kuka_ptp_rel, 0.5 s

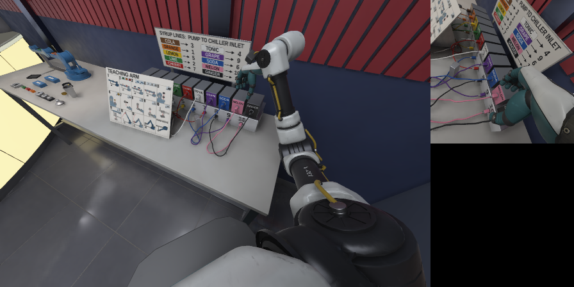R joints 44 40 107 45 -103 16, 535 -387 280, 7 10 -99, 100 -1 7, 63, tips 15 8 125, 21 86 126, 5 86 126, -13 86 122, -28 88 109. Torso joints 353. Base. Head -25 48. Camera 79 -38 600, 58 -28 -76, -42 -91 1

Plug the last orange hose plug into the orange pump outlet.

PTP_REL {A1 -4.03, A2 14.58, A3 3.84, A4 9.97, A5 0.32, A6 3.13}
GRIP(63.5)
